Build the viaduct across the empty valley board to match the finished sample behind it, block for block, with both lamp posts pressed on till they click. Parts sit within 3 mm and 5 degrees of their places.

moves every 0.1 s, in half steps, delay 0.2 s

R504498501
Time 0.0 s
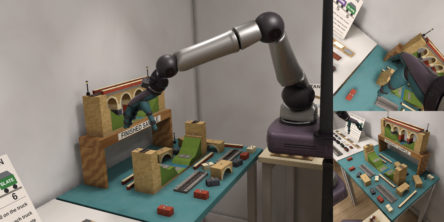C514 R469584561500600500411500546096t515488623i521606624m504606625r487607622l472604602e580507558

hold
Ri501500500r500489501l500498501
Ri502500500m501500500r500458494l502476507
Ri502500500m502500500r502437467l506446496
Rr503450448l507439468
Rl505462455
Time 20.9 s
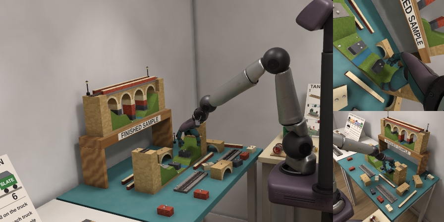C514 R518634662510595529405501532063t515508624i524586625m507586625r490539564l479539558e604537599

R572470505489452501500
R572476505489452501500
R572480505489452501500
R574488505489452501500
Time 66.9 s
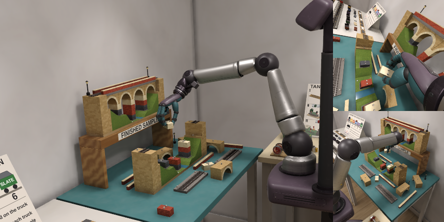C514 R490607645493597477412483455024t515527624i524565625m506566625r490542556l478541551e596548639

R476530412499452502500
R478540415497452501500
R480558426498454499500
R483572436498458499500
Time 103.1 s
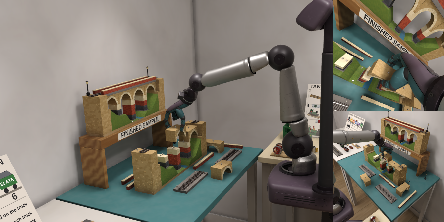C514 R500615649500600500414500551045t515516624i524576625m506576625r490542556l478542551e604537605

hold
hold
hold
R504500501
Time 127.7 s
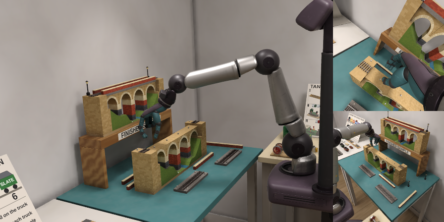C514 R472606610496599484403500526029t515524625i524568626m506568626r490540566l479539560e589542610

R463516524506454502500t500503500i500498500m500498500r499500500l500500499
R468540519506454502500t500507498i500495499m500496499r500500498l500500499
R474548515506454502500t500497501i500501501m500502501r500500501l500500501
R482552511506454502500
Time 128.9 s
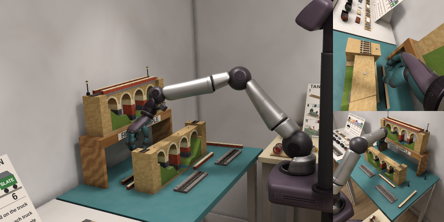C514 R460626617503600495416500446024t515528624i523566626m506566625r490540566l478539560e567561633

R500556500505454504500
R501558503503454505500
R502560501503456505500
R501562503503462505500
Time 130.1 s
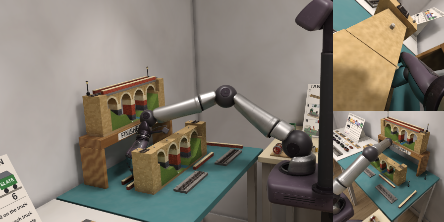C514 R459651617500600500452500413024t515528624i523566626m506567625r490540566l478539560e556579642

R502504501
R503508499
R503510499
R502508501
R502506501
hold
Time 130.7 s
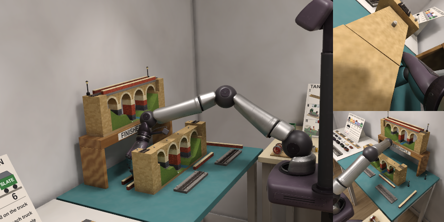C514 R459652617500600500452500413024t515528624i523566626m506567625r490540566l478539560e556579642

Rt499499500
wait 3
R498508493
R493508483
R488508473
R485508468
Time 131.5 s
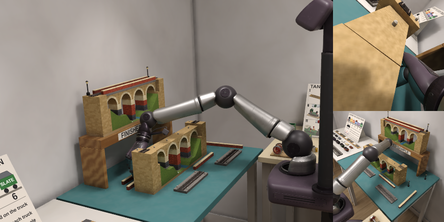C514 R459652616500600500451500413026t515526625i523566626m506567625r490540566l478539560e555580641

R485508468t499503500
R485508468
R485508468t500504499i501501499
R485508468t501505499
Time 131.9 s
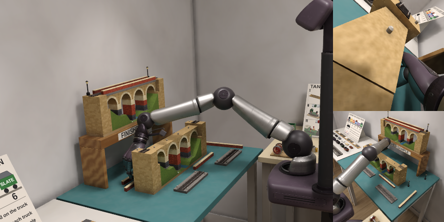C514 R456652611500600500451500413028t514524625i524566626m506567625r490540566l478539560e552581638

R486508466t501506499i501500500
R486508466i500500501
R485508468t501505500
R485508468i499500500
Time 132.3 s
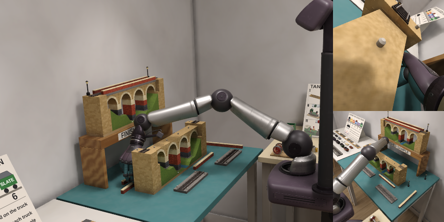C514 R453652606500600500451500413025t514527624i525567625m506567625r490540566l478539560e550582635

R485508468
R486508466
R485508468
R485508468t501503499
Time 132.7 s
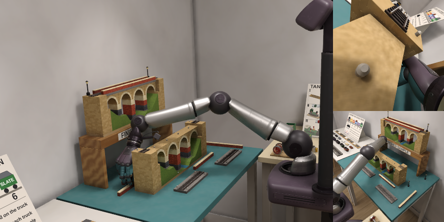C514 R450652601500600500451500413024t515528625i524566625m506567625r490540566l478539560e547584632

R485508468
R486508466
R486508466
R485508468
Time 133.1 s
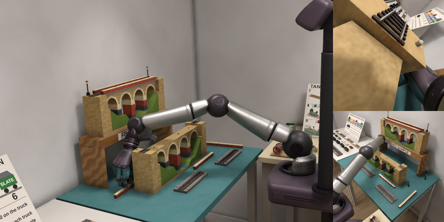C514 R447652595500600500451500413023t515529624i523566625m506566625r490540566l478539560e544586628

R485508468t501501500
R487508468
R487508468t500500501
R489508471
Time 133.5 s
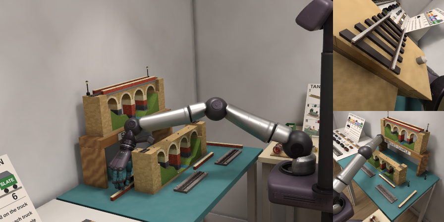C514 R444652590500600500451500413022t516529624i523566625m506566625r490540566l478539560e542589624

R492508479
hold
Rt500503499
hold
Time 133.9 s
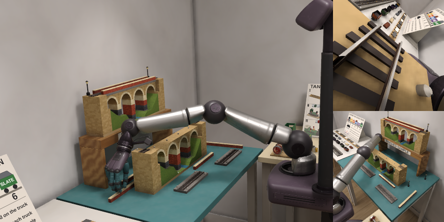C514 R442652586500600500451500413025t515526625i524566625m506567625r490540566l478539560e540590621

hold
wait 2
R502490501
R502470501t500493500i500507500m500506500
R512446489500504500500t500478500i500519500m500518500
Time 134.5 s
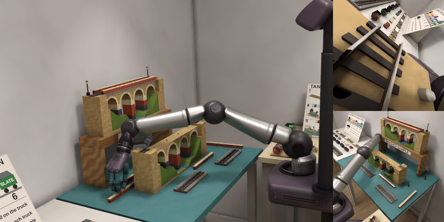C514 R442652586500600500452500413023t515529624i524566625m506567625r490540566l478539560e540591621

R525430475500510500500t500476500i500522500m500522500
R544440456500518500500
R555458442500528500500
R565476431498536499500t500498500
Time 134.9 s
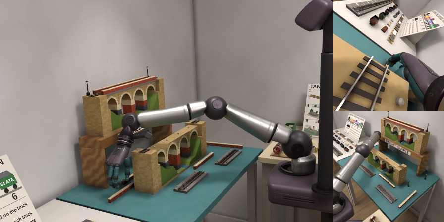C514 R445643583500600500447500415067t515506624i524588625m506588625r490540566l478539560e544582620

R570486428498544499500
R571494426497548501500
R571500424499548502500
R574504428500548500500
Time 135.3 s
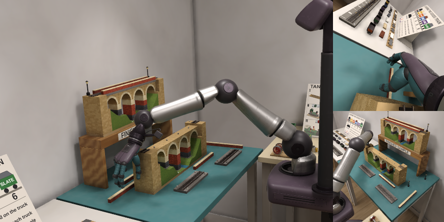C514 R456640570500600499428500430071t515504624i524590625m506590625r490540566l478539560e556565616

R581504434500548500500
R590504452500548500500
R597504473499548502500
R599506505499548502500
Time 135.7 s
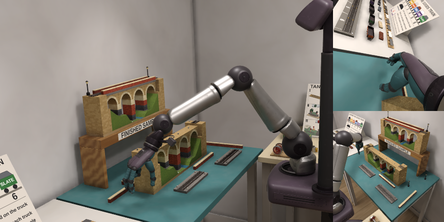C514 R470641559500600499412500453071t515504624i524590625m506590625r490540566l478539560e568552603

R594506533500548500500
R584504557500548500500
R574504571500548500500
R565504578500548500500
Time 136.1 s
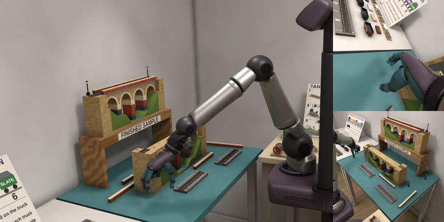C514 R486642562499600499402499480071t515504624i524590625m506590625r490540566l478539560e584543592

R559504583500548500500
R555504588500548500500
R553504589500548500500
R550502590500548500500
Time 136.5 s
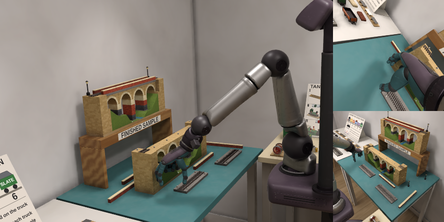C514 R496643576498600499400498509071t515504624i524590625m506590625r490540566l478539560e596540588

R550502590500548500500
R552502591500546500500
R552504591500540500500
R548510583503530499500
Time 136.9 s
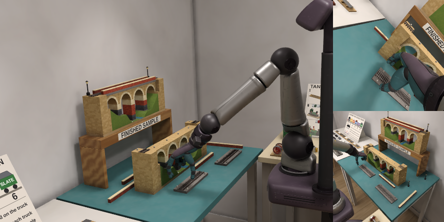C514 R505643591497600498407498537071t515504624i524590625m506590625r490540566l478539560e603538587

R540520570503520499500
R527530547
R515534526500504500500
R507526511
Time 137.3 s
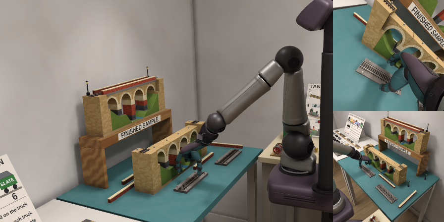C514 R512646604498600499413498550071t515504624i524590625m506590625r490540566l478539560e605538588

hold
hold
hold
R502508501
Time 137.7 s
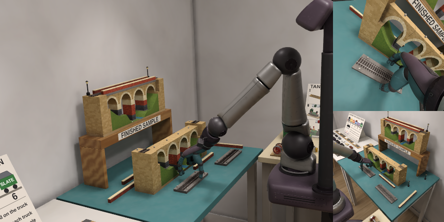C514 R512650605498600499413498550071t515504624i524590625m506590625r490540566l478539560e603538586

R502518501
R502528501
R502528501t500506500i500495500m500495500
R502524501
R502520501t500506500i500495500m500495500
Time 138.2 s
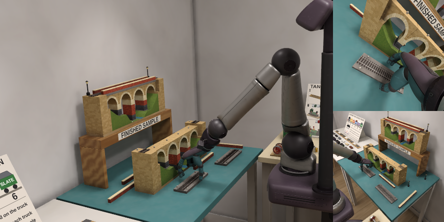C514 R512653605498600499413498550071t515504624i524590625m506590625r490540566l478539560e600540582

Rt500505500i500495500m500495500
Rt500505500i500495500m500495500
Ri500495500m500495500
Rt500505500i500499500m500498500
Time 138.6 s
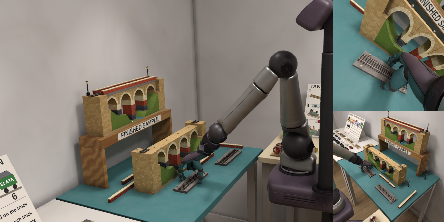C514 R512656605498600499413498550058t515510624i524583625m506583625r490540566l478539560e598541581

Rt500509500i500496500m500496499r500500499l500500499
Rt501519498i499492499m500492498r500500497l501500497
Rt502528495i499487498m500488497
Rr500500497l501501497
Rt502529495i499487499m500487498r500500497l501500498
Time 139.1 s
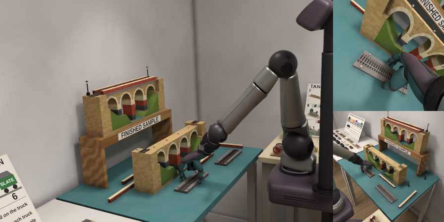C514 R512656605498600499413499550053t515511624i523579625m506579625r490540563l479539557e598541581

Rt502528495m500487497l500500498
Ri499487498r500500497l500500498
R499500502l500500498
R499488502r500501497l500501498
R499470502
